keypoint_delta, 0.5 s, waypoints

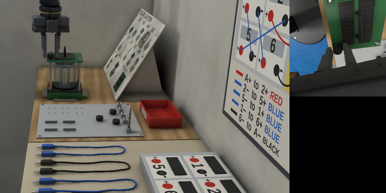R -282 328 1363, 0 100 0, 94 0 34, 27. Base. Camera 1283, 2 31 95, 100 -7 0

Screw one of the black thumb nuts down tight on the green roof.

R500500499523499491476499511 B500500500
